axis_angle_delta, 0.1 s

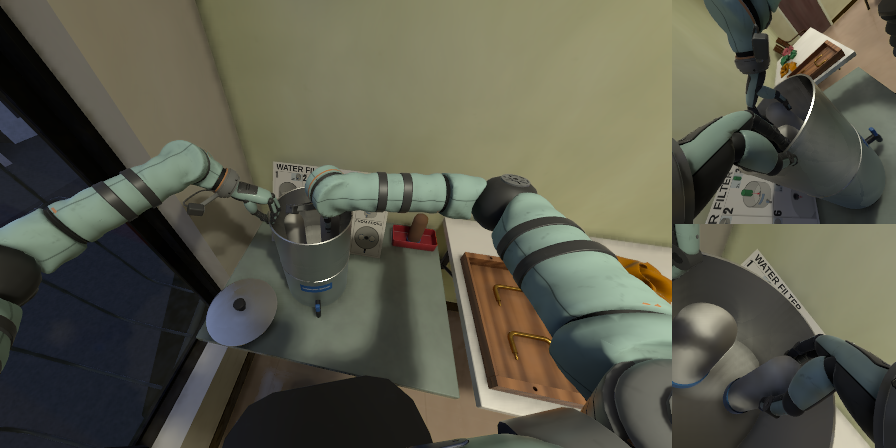R 513 -65 300, 0 1 -100, 97 -26 0, 47, tips 13 10 104, 18 69 105, 3 69 105. L 511 86 328, 0 -14 -99, -1 99 -14, 0, tips 13 -35 104, 17 -44 104, 3 -43 105. Base. Camera 104 -12 728, 67 -11 -73, -16 -99 1

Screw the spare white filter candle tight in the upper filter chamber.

right position: 0.0 0.0 0.0; rotation: -0.06 -0.03 -1.00 6.2; gripper: 4.9; thumb: 0.0 -0.1 0.0; index: 0.0 0.2 0.0; middle: 0.0 0.2 0.0
left position: 0.0 0.0 0.0; rotation: -0.66 0.23 0.71 0.1; thumb: 0.5 -3.8 -2.7; index: -0.2 2.7 -1.8; middle: 0.2 1.9 -1.3
base: 0.0 0.0 0.0
